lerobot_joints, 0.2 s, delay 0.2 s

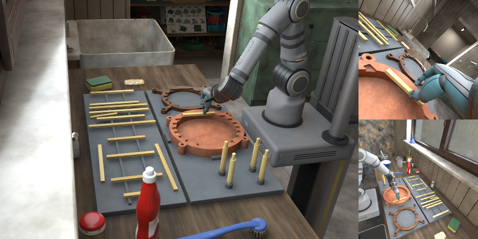R joints -8 7 11 138 -57 68 148, 344 -61 76, 7 -25 -97, 1 -97 25, 8, tips 12 25 105, 13 54 105, 5 37 62. Torso joints 538. Base. Camera 793 1138 779, -25 -82 -51, -97 25 6
{"j1.pos": -7.6, "j2.pos": 7.1, "j3.pos": 11.4, "j4.pos": 137.9, "j5.pos": -57.1, "j6.pos": 67.7, "j7.pos": 147.9, "grip.pos": 9, "thumb_x.pos": 12.5, "thumb_y.pos": 25.1, "thumb_z.pos": 104.7, "index_x.pos": 12.7, "index_y.pos": 53.8, "index_z.pos": 105.1, "middle_x.pos": 4.9, "middle_y.pos": 36.7, "middle_z.pos": 61.7, "t1.pos": 538.4, "forward.pos": 0.0, "left.pos": 0.0, "turn_left.pos": 0.0}

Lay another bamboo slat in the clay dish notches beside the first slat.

{"j1.pos": -7.4, "j2.pos": 3.6, "j3.pos": 11.7, "j4.pos": 133.4, "j5.pos": -60.4, "j6.pos": 62.2, "j7.pos": 135.3, "grip.pos": 9, "thumb_x.pos": 13.2, "thumb_y.pos": 25.3, "thumb_z.pos": 104.7, "index_x.pos": 12.6, "index_y.pos": 53.5, "index_z.pos": 105.0, "middle_x.pos": 4.9, "middle_y.pos": 36.6, "middle_z.pos": 62.6, "t1.pos": 538.3, "forward.pos": -0.1, "left.pos": 0.0, "turn_left.pos": 0.0}
